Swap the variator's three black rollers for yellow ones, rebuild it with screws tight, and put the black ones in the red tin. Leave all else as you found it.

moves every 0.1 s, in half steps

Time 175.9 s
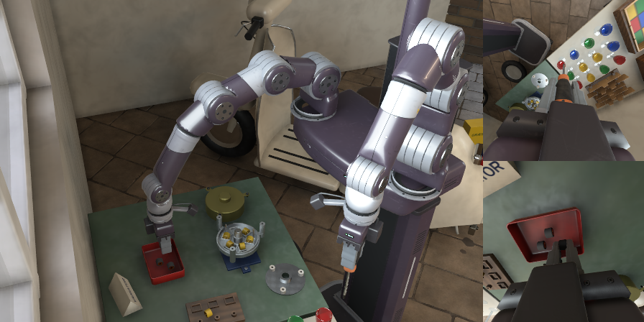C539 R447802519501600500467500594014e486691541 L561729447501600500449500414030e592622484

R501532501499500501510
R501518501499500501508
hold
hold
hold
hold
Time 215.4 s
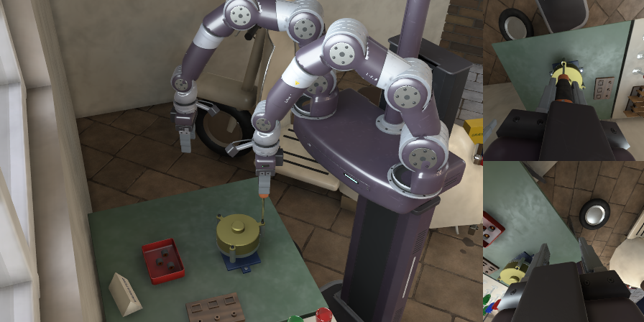C539 R460762590500600500511500599060e502649585 L518751528500600501497501400030e556638516

hold
hold
L503496497
L503488497500494500500
L504488498499470499500
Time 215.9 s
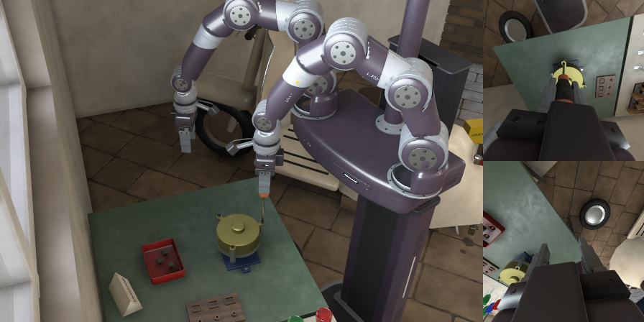C539 R460762590500600500511500599060e502649585 L518751528500600500496500400030e557637516

L503494500499442499500
L503498500500414500500
L503498500500394500500
L503498500500386500500
L503498500500386500500
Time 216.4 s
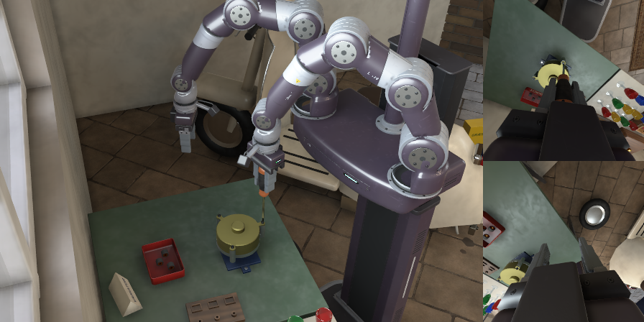C539 R460762590500600500511500599060e502649585 L518750528500600500572500431030e557637516

L504498498500386500500
L504498498500384500500
L503498500501384499500
L503498500501384499500
L503498500500384500500
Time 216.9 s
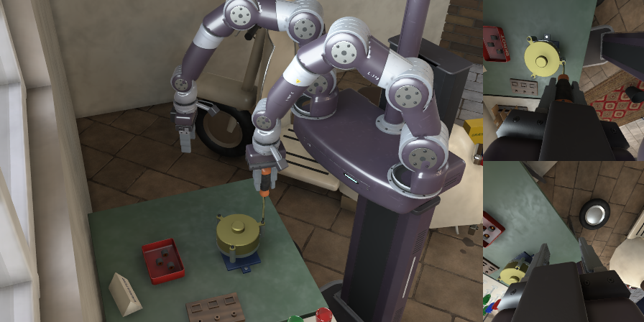C539 R460762590500600500511500599060e502649585 L518750528500600500594500533030e557637516

L503498500500384500500
L503498500500384500500
L503498500500386500500
L503498500500384500500
L503498500501384499500
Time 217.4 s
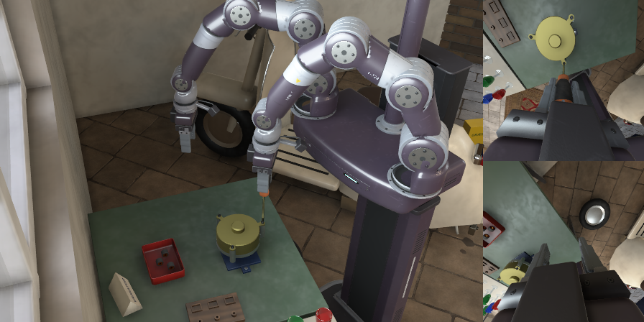C539 R460762590500600500511500599060e502649585 L518750528500600499512501599030e558637516

L503498500503384500500
L503498500500384500500
L503498500500384500500
L503498500500384500500
L504498498500384500500
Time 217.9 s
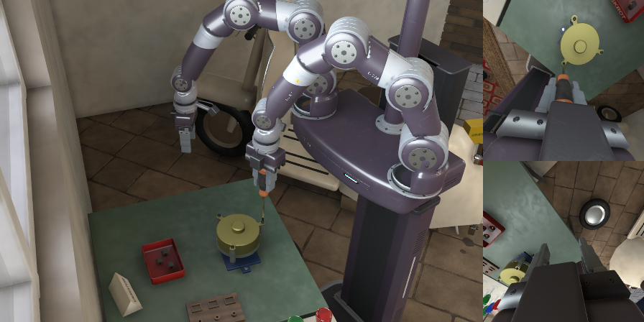C539 R460762590500600500511500599060e502649585 L518750528500600500416500554030e557637516

L504498498500394500500
L503498500500434500500
L501498499500476500500
hold
L503498500
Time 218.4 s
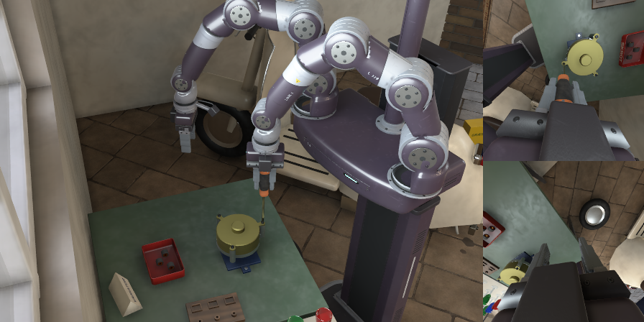C539 R460762590500600500511500599060e502649585 L518750528500600500400500505030e557637516

hold
L503500500
L503502500
L503506500
L503508500500504500500
L504506501500528500500
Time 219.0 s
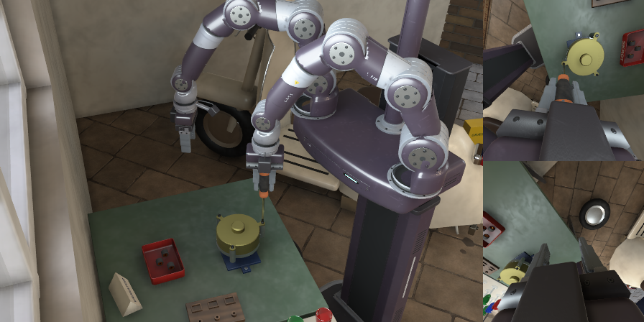C539 R460762590500600500511500599060e502649585 L518751528500600500400500509030e557638516

L504502501500558500500
L504502501501588501500
L506502500501608501500
L504502501500616500500
L504502501500616500500
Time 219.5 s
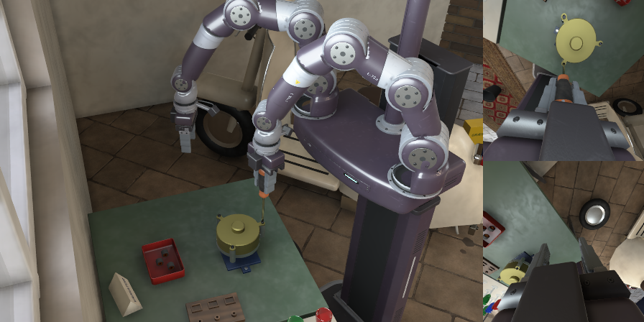C539 R460762590500600500511500599060e502649585 L518751528500600499447500585030e557638516

L506502500500616500500
L506504500500618500500
L504504498500618500500
L504504498501618499500
L504504498499618499500
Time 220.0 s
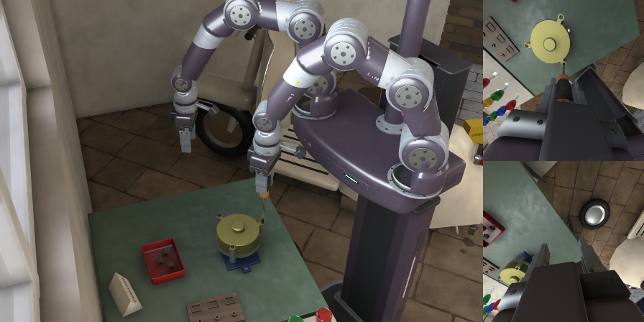C539 R460762590500600500511500599060e502649585 L518751528499600500553500585030e557638516

L506504500499616499500
L506504500500616500500
L506504497500618500500
L506504497500618500500
L504504498499616499500
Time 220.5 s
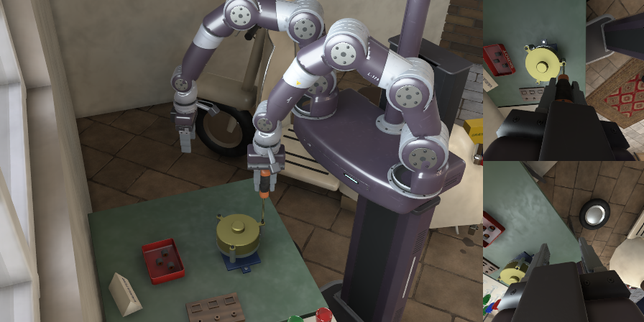C539 R460762590500600500511500599060e502649585 L518751528499600501600501490030e557638516

L504504498499618499500
L504504498500618500500
L506504497499616501500
L504504498499618501500
L503504497500618500500
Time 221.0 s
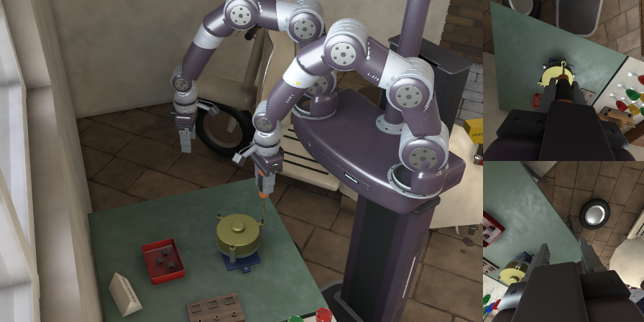C539 R460762590500600500511500599060e502649585 L518752528500600500535500406030e557638516

L503504497499608499500
L503504500499568501500
L504504498
L503504497500504500500
hold
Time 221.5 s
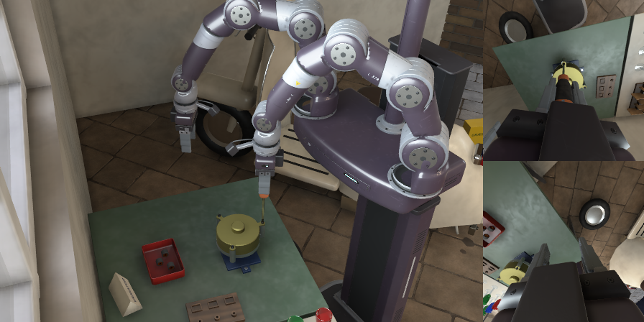C539 R460762590500600500511500599060e502649585 L518752528500600501494501400030e557638516

hold
L504496498
L504488498499496501500
L504488498499472499500
L503494500500442497500
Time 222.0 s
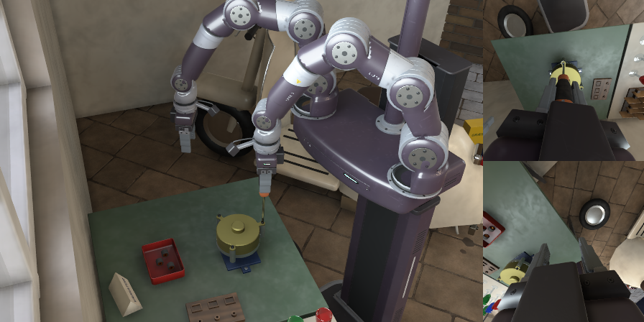C539 R460762590500600500511500599060e502649585 L518750528501600500510500400030e558638516

L503498500500414500500
L503498500500394500500
L504498498500386500500
L504498498500386500500
L504498501500386500500
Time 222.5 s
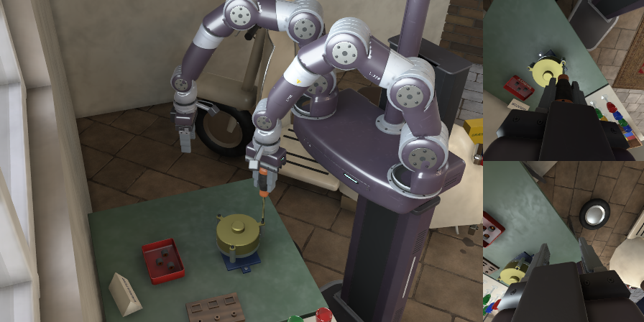C539 R460762590500600500511500599060e502649585 L518750528500600500590500457030e558637515

L504498501500384500500
L503498500501384499500
L503498500501384499500
L503498500500384500500
L504498501500386500500
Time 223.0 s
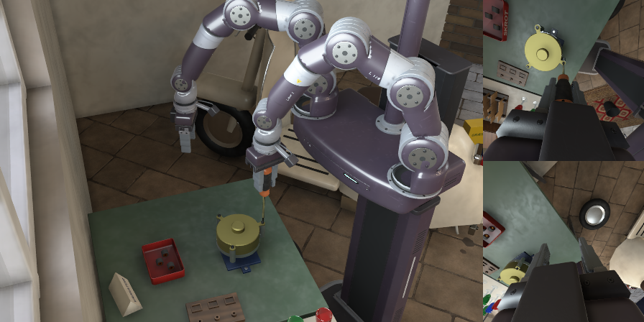C539 R460762590500600500511500599060e502649585 L518750528500600500579500562030e558637516

L504498501501386499500
L503498500501384499500
L501498499500384500500
L503498500500384500500
L503498500500384500500
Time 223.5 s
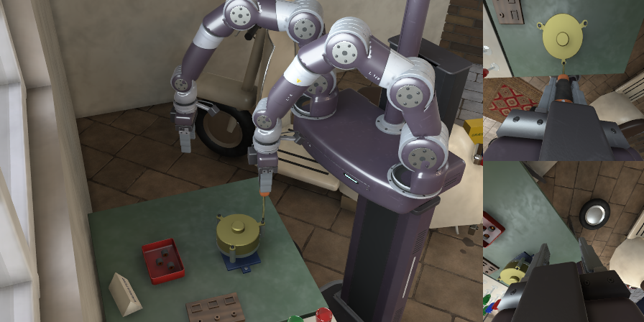C539 R460762590500600500511500599060e502649585 L518750528500600500479500598030e558637516

L503498500500384500500
L503498500501384499500
L501498499503384500500
L501498499500384500500
L501498499500392500500
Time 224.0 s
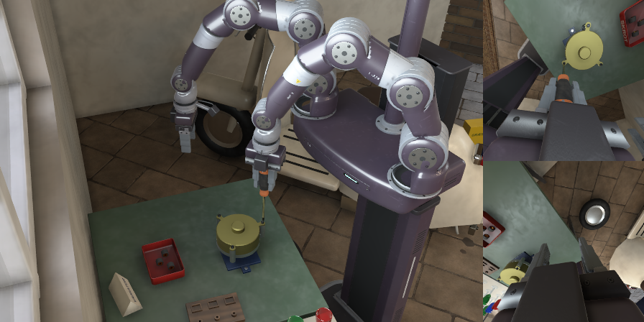C539 R460762590500600500511500599060e502649585 L518750528501600500403501525030e558638516

L503498500500434500500
L503498500500478500500
hold
hold
L501500499
L501504499
